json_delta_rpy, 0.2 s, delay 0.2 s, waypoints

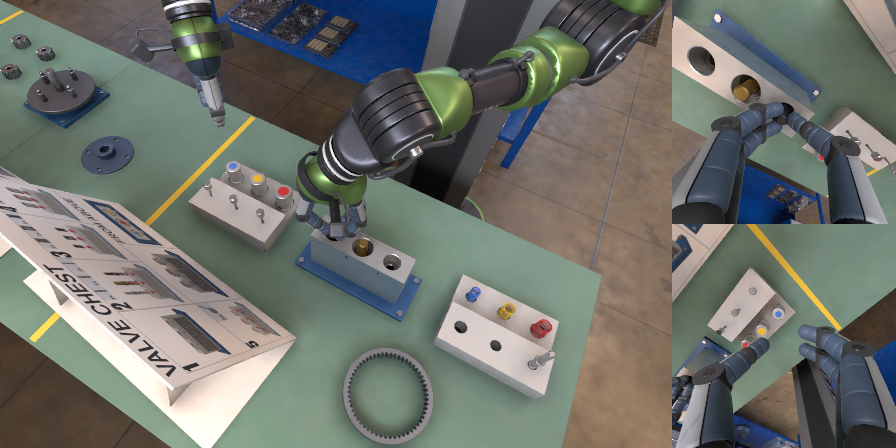R 484 -290 1034, -2 -3 -100, -64 -77 3, 32, tips 0 -25 145, 12 24 147, -12 24 147. L 539 -38 962, -4 4 -100, 50 -86 -6, 4, tips 0 12 145, 12 -9 147, -12 -9 147. Base. Camera 832 112 1490, -48 -24 -84, -50 87 4

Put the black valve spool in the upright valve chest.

{"right": {"position": {"x": 0.0, "y": 0.2, "z": 0.0}, "thumb": {"thumb_x": 0.0, "thumb_y": -0.3, "thumb_z": 0.1}, "index": {"index_x": 0.0, "index_y": 0.3, "index_z": 0.1}, "middle": {"middle_x": 0.0, "middle_y": 0.4, "middle_z": 0.1}}, "left": {"position": {"x": 0.0, "y": 0.0, "z": -2.0}, "rotation": {"roll": -0.1, "pitch": -0.1, "yaw": 0.0}, "grip": 0.07, "thumb": {"thumb_x": 0.0, "thumb_y": 3.5, "thumb_z": 0.0}, "index": {"index_x": 0.0, "index_y": -4.5, "index_z": 0.0}, "middle": {"middle_x": 0.0, "middle_y": -5.1, "middle_z": -0.1}}, "base": {"forward": -0.1, "left": -0.1, "turn_left": 0.0}}
